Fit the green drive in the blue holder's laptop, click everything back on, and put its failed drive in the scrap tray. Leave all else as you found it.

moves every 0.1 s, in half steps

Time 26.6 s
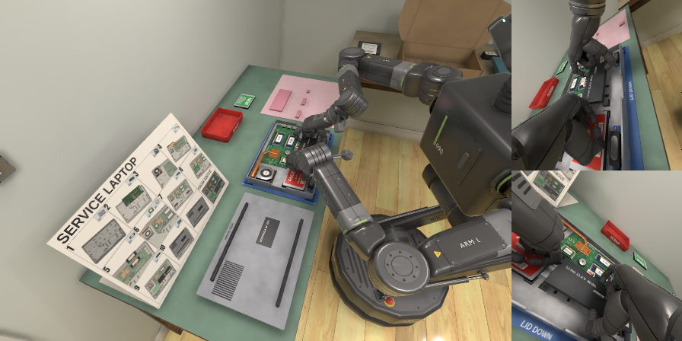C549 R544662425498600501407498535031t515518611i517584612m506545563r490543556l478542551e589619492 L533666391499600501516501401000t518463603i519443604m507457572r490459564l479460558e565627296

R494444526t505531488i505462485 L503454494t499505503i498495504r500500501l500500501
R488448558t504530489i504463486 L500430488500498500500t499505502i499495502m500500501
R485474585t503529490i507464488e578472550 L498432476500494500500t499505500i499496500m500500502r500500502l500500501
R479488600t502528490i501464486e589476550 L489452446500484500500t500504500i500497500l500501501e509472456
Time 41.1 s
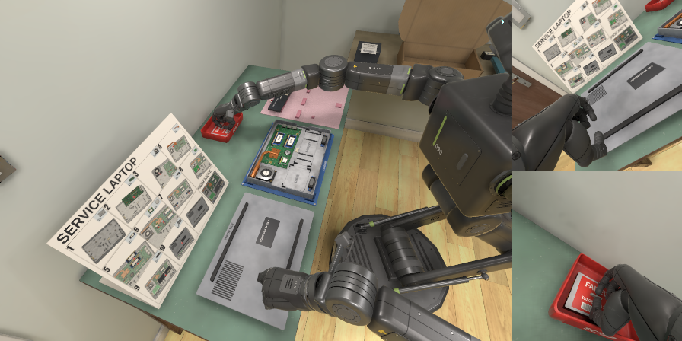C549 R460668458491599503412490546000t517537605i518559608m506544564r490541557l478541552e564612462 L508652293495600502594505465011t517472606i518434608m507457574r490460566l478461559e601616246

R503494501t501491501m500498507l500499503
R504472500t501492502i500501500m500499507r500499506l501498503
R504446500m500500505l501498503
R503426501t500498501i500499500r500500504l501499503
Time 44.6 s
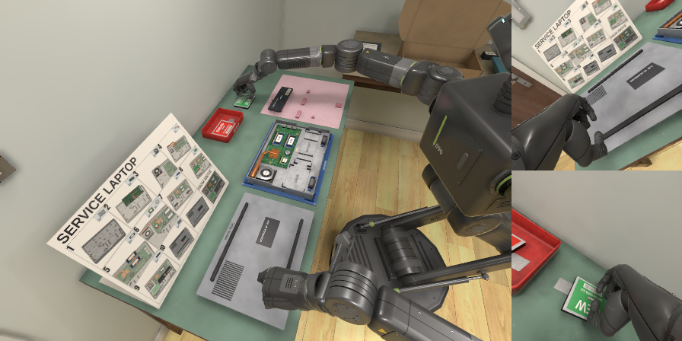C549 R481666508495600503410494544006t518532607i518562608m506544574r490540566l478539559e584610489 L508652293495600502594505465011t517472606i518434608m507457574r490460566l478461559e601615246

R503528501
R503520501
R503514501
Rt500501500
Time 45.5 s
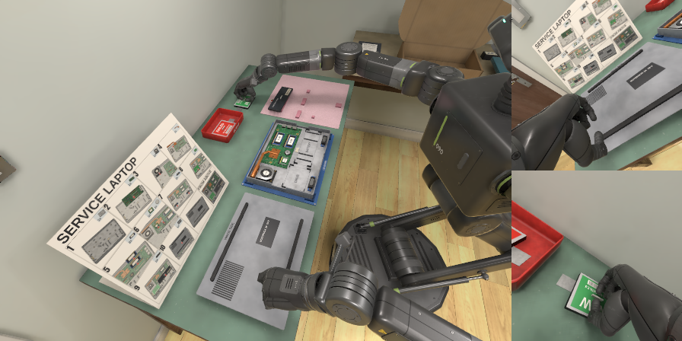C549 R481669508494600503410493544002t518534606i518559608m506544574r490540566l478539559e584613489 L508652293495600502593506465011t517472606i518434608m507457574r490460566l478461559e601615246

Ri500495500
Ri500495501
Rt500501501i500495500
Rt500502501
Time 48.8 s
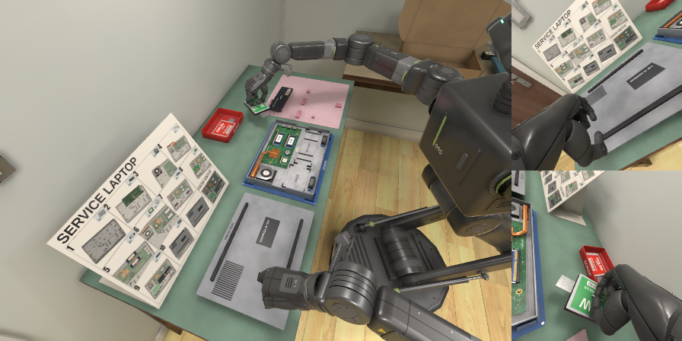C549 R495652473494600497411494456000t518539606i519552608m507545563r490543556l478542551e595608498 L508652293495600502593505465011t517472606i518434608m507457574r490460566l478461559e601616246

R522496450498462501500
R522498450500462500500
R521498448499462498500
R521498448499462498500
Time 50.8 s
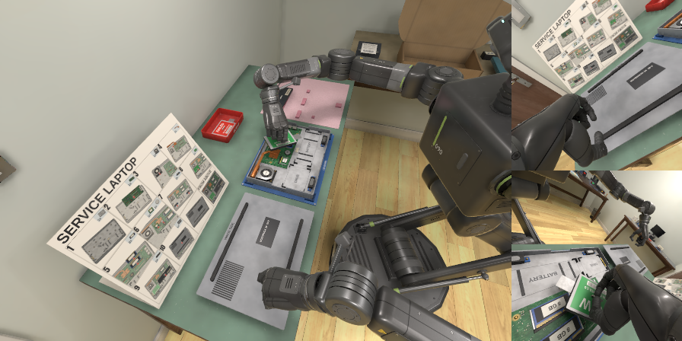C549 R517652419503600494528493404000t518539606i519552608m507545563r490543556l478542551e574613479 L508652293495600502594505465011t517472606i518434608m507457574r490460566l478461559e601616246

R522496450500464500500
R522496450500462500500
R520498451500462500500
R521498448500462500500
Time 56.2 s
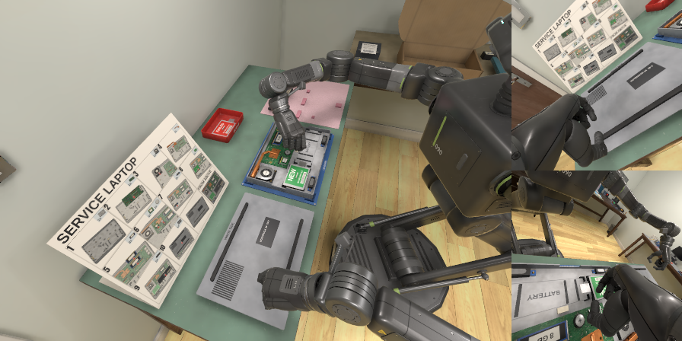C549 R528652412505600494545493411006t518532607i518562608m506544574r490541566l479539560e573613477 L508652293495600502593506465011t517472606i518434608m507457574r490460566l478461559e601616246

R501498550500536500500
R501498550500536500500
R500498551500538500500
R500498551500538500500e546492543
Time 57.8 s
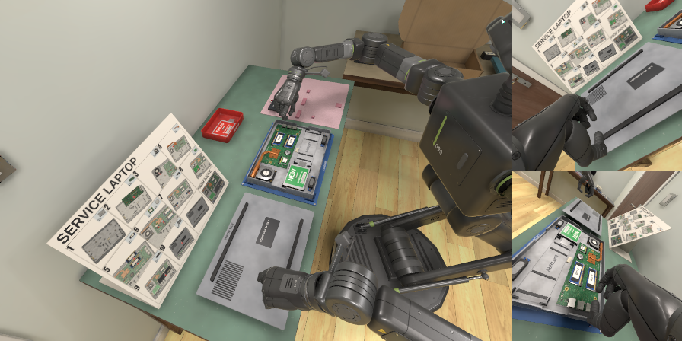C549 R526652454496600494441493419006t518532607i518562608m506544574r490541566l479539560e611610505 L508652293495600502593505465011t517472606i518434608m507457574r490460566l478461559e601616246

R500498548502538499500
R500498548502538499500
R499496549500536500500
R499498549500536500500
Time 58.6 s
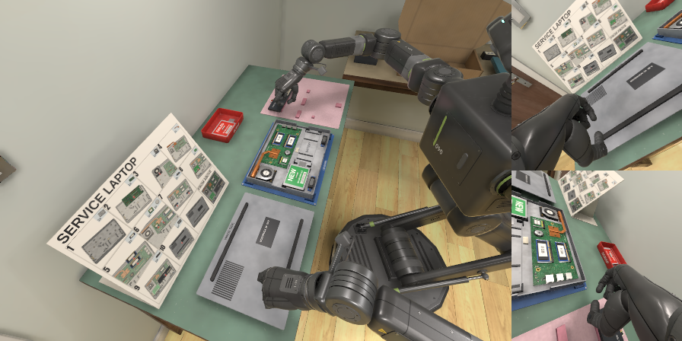C549 R525652476494600497408494462006t518532607i518562608m506544574r490541566l479539560e623609509 L508652293495600502593505465011t517472606i518434608m507457574r490460566l478461559e601616246

R500498548501538502500
R500498548503536501500
R499496547502536499500
R499496549500538500500
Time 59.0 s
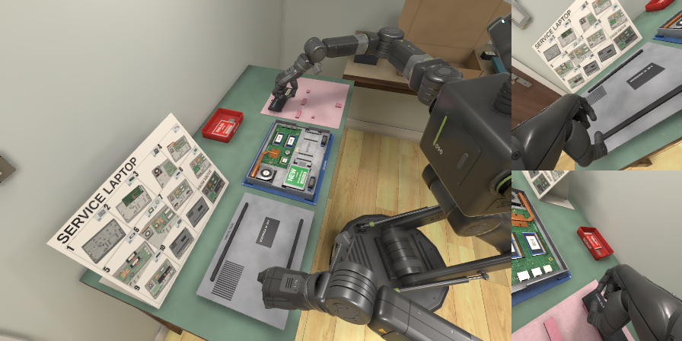C549 R524652486494600499401494489006t518532607i518562608m506544574r490541566l479539560e627608509 L508652293495600502594505465011t517472606i518434608m507457574r490460566l478461559e601616246

R499498549501538502500
R500498548501538502500
R500496548502538499500
R499496547502538499500
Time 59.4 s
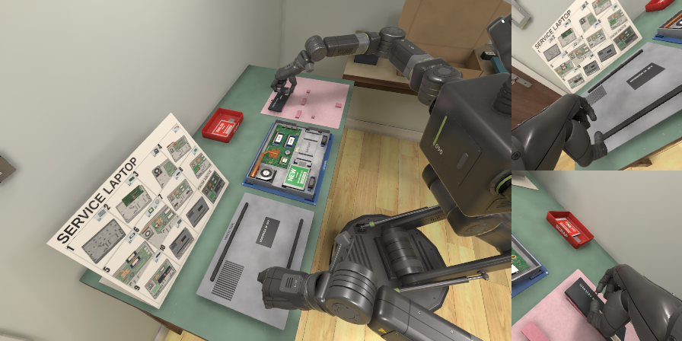C549 R524652497494600501402493516006t518532607i518562608m506544574r490541566l479539560e628608509 L508652293495600502593505465011t517472606i518434608m507457574r490460566l478461559e601616246

R498498545500538500500
R499504542501538502500
R501510537503534501500
R501526530502522499500
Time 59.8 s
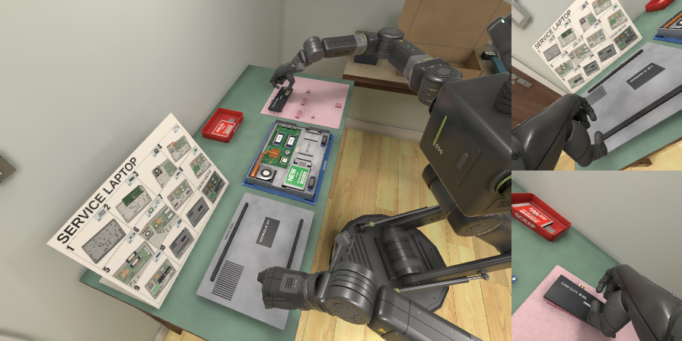C549 R523654506494600503409493541006t518532607i518562608m506544574r490541566l479539560e627608509 L508652293495600502593505465011t517472606i518434608m507457574r490460566l478461559e601616246

R502536520500510500500
R502528511500504500500
hold
hold
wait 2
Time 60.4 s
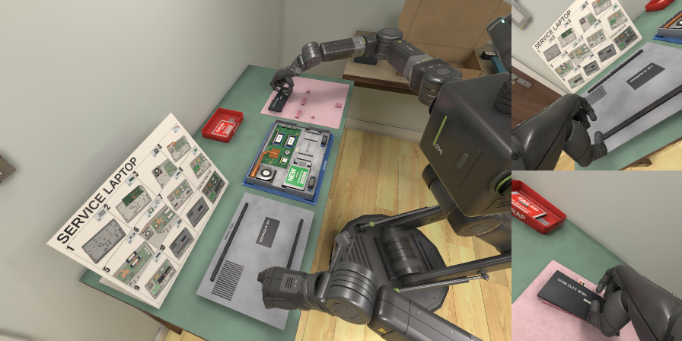C549 R523659508494600503410493544006t518532607i518562608m506544574r490541566l479539560e626609509 L508652293495600502593505465011t517472606i518434608m507457574r490460566l478461559e601616246

hold
R501496495
hold
hold
hold
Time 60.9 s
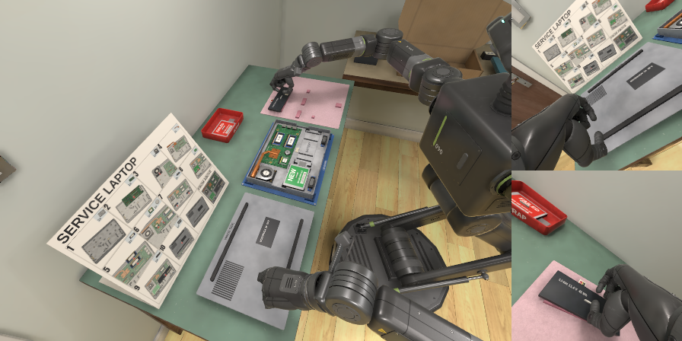C549 R523659507494600503410493544006t518532607i518562608m506544574r490541566l479539560e626609509 L508652293495600502594505465011t517472606i518434608m507457574r490460566l478461559e601616246

R502522499501504502500
R501544497501508502500
R502544496500508500500
R502526499
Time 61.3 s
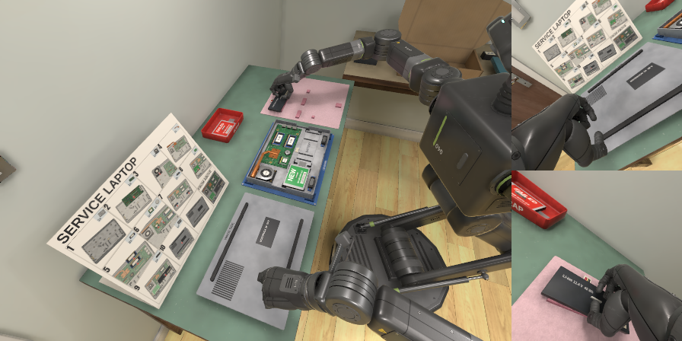C549 R523666507494600504412493547006t518532607i518562608m506544574r490541566l479539560e625610509 L508652293495600502594505465011t517472606i518434608m507457574r490460566l478461559e601616246

R503510501
Rt500501500
Ri500499499
Rt500502501i500496500
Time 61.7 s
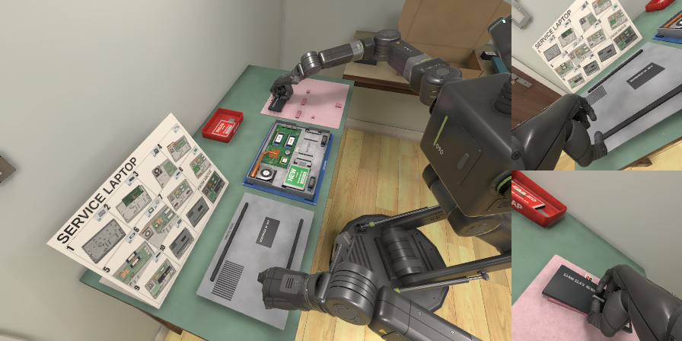C549 R523667507494600503412493548005t518532606i518562608m506544574r490541566l479539560e625610509 L508652293495600502593506465011t517472606i518434608m507457574r490460566l478461559e601616246

Rt500504501i500495500
Ri500495500
Ri501495500
Rt500502500i501495500
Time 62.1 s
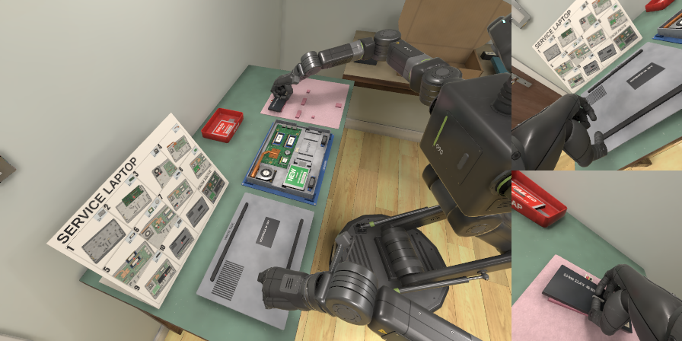C549 R523667507494600503412493548000t518536606i519556608m506544574r490541566l479539560e625610509 L508652293495600502593506465011t517472606i518434608m507457574r490460566l478461559e601616246

Ri501495500
R503504501t500502501i500496500
Rt500502501
Rt500503500i499500500
Rt501503498i501495497l500500499
Rt502512492i503486491m500500498r500500498l501500498
Rt503520486i505479484m500500497r500500497l501500497
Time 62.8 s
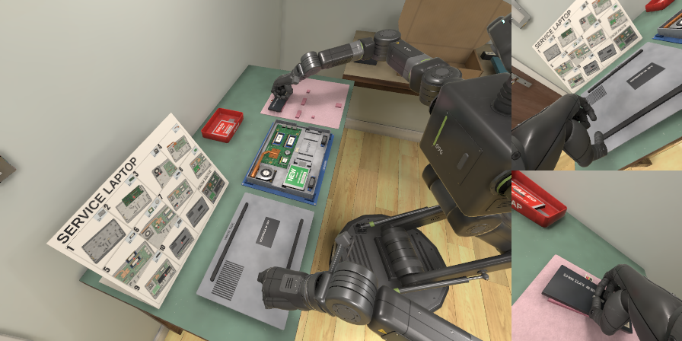C549 R523667507493600504412493548000t518538605i519552607m506544573r490540565l479539559e625610509 L508652293495600502593505465011t517472606i518434608m507457574r490460566l478461559e601616246

Rt503522484i505478482m500500497r500500497
Rt504523483m500500497r500500497l501500497
Ri506477481m500500497r500500497
Rm500500497r500500497l500501498
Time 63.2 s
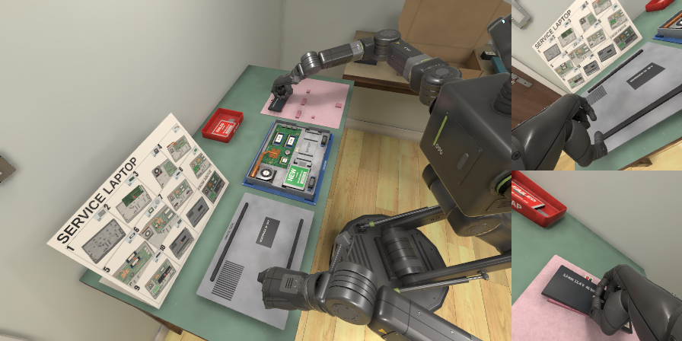C549 R523667507493600504412492548000t518538606i519552608m506544569r490540561l479539555e625610509 L508652293495600502593506465011t517472606i518434608m507457574r490460566l478461559e601616246

Rm500500497r500500497l500500498
R504498500
R504472500m500500497r500501497l500501498
R504440495
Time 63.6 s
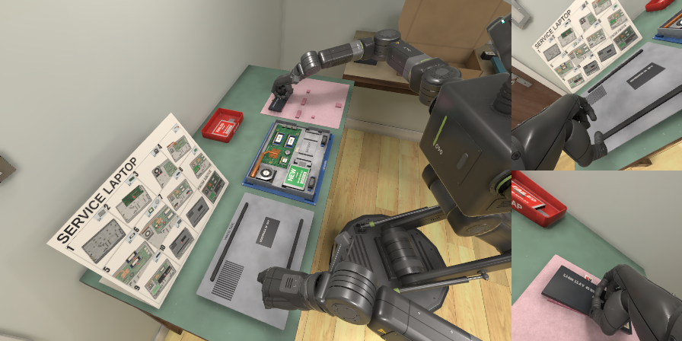C549 R523665507494600503412493548000t517538607i519551609m506544566r490540558l479540553e625610509 L508652293495600502594505465011t517472606i518434608m507457574r490460566l478461559e601616246

R506420478m500501497
R512426456t504524481r499501499l500501499
R519454424500498500500
R523480401
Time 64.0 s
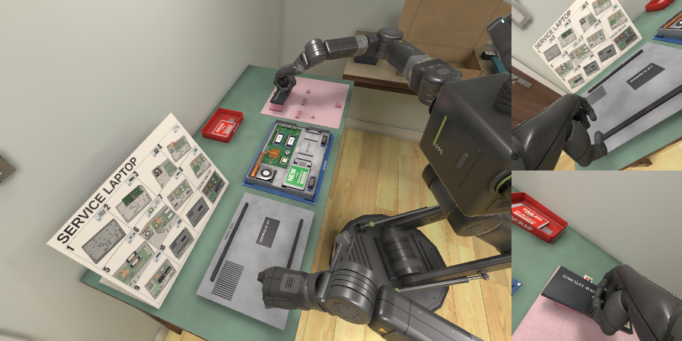C549 R525652498493600504412493547000t517538607i519551609m506545563r490542556l478541551e626608509 L508652293495600502594506465011t517472606i518434608m507457574r490460566l478461559e601616246

R526496390500498500500i506478479r500502499
R526496390500498500500
R528496389
R528496389
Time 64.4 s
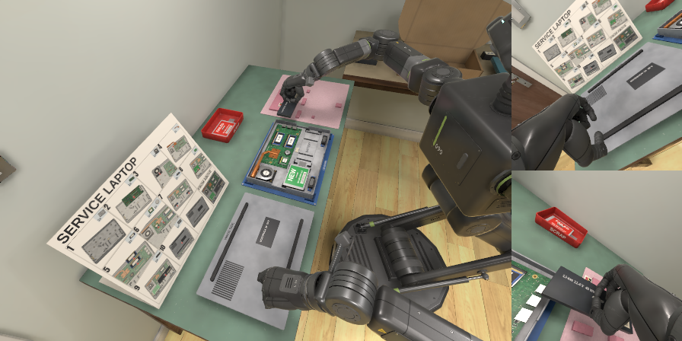C549 R531652475493600504412492546000t517538607i519552609m506545563r490543556l478541551e621610508 L508652293495600502594505465011t517472606i518434608m507457574r490460566l478461559e601616246

R528498389500498500500e442506483
R528498389e431506477
R526496390e425510474
R528498389499498498500e413514462
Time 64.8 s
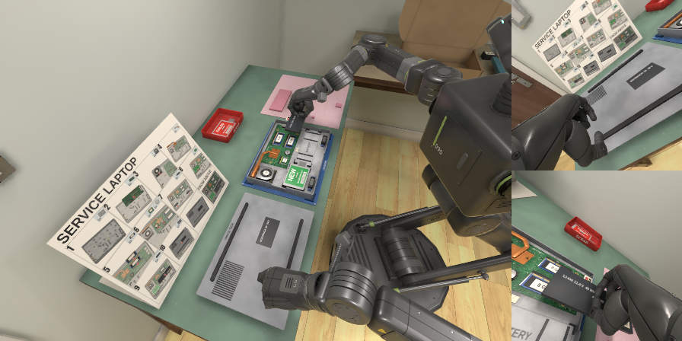C549 R537652452493600504411492546000t517538607i519552609m506545563r490543556l478541551e607612504 L508652293495600502593505465011t517472606i518434608m507457574r490460566l478461559e601616246

R527498392501498497500e407514455
R527500392e402514443
R524508405500498500500
R520518426
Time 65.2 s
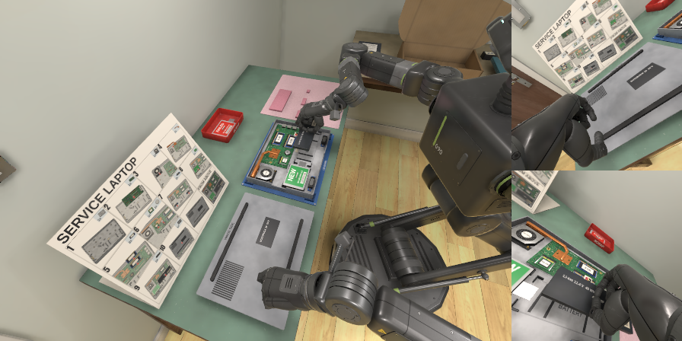C549 R542653430493600504411492544000t517538607i519552609m506545563r490543556l478541551e589615493 L508652293495600502594506465011t517472606i518434608m507457574r490460566l478461559e601615246

R512516461
R505504485
hold
hold
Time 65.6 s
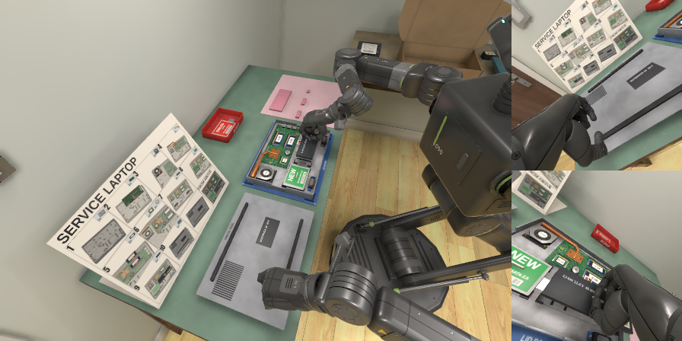C549 R543655424493600504411492544000t517538607i519552609m506545563r490543556l478541551e584617489 L508652293495600502593505465011t517472606i518434608m507457574r490460566l478461559e601616246

hold
hold
R502498503
hold
R502498503
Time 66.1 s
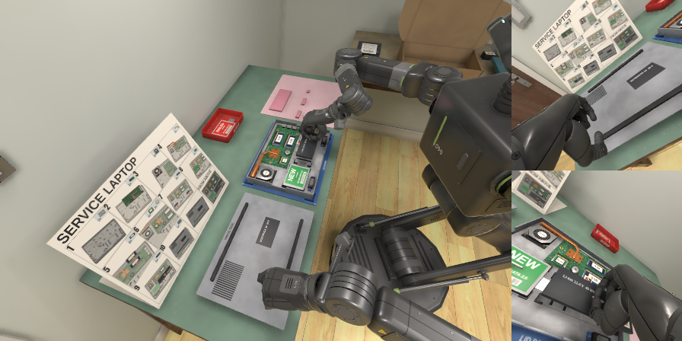C549 R543655425494600504411493544000t517538607i519552609m506545563r490543556l478541551e585617489 L508652293495600502594506465011t517472606i518434608m507457574r490460566l478461559e601616246

hold
hold
hold
R500518500499500503500
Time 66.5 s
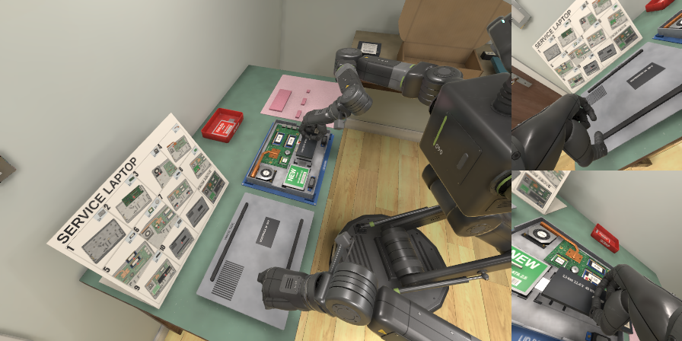C549 R543655425493600504411492544000t517538607i519552609m506545563r490543556l478541551e585617489 L508652293495600502594506465011t517472606i518434608m507457574r490460566l478461559e601616246

R499538498
R502538499499500503500
R503524501
R503516501
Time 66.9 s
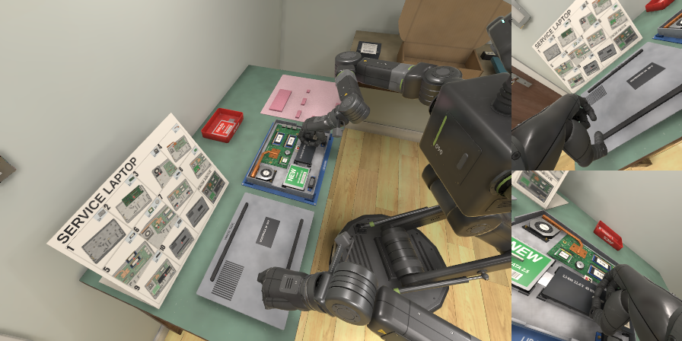C549 R543663425492600503411491544000t517538607i519552609m506545563r490543556l478541551e586621489 L508652293495600502593505465011t517472606i518434608m507457574r490460566l478461559e601616246

R502514499
R502510499
hold
hold
R501510502
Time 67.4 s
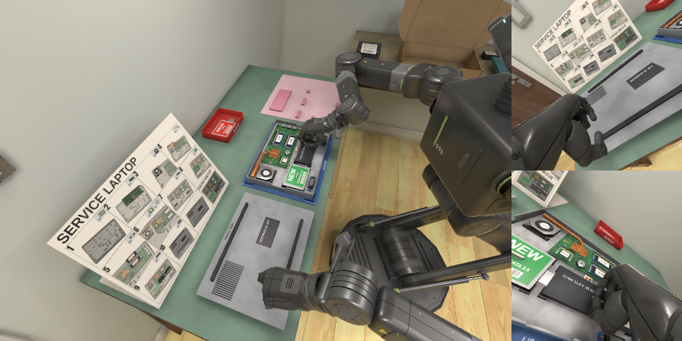C549 R543664425491600503411491544000t517538606i519552609m506545563r490543556l478541551e586622489 L508652293495600502593506465011t517472606i518434608m507457574r490460566l478461559e601616246

R503516501
R503522501
R503526501t504523483l500501500
R503526501
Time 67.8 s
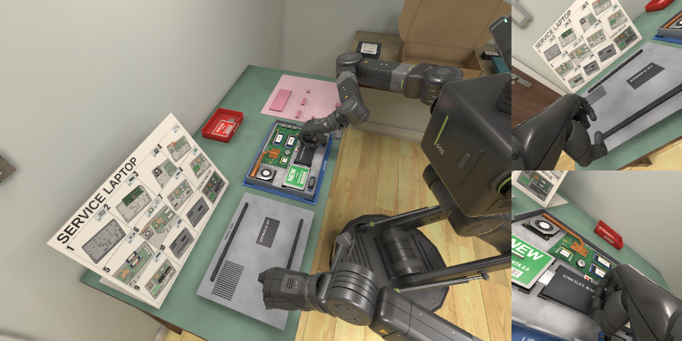C549 R543665425490599503411490544000t517538605i519552607m506545563r490543556l478542551e587623490 L508652293495600502593506465011t517472606i518434608m507457574r490460566l478461559e601616246

Ri506478482
hold
hold
R502516499e496496500
R502506499e496494500
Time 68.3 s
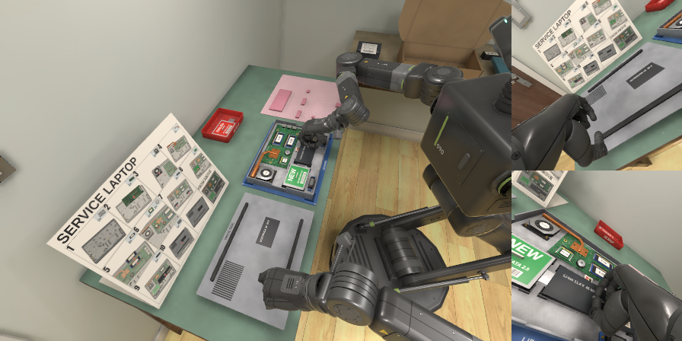C549 R543665425490599503411490544000t517538605i519552607m506545563r490544556l478542551e586622490 L508652293495600502593506465011t517472606i518434608m507457574r490460566l478461559e601616246

R502498499
R502490499
hold
hold
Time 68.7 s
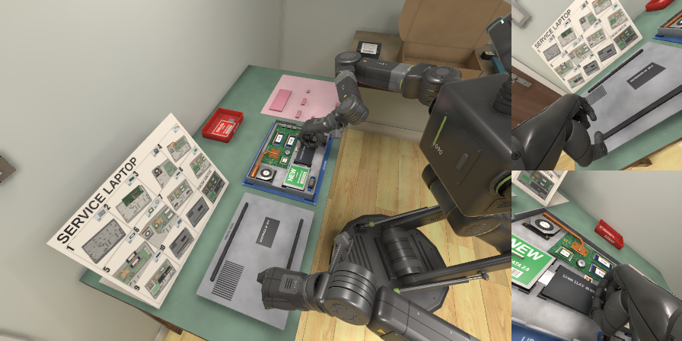C549 R543664425492600503411491544000t517538606i519551609m506545563r490544556l478542551e586621489 L508652293495600502594505465011t517472606i518434608m507457574r490460566l478461559e601616246

Rt504524481i506478480
hold
Rt503519487i504482486
R502496499t501507496i502493496
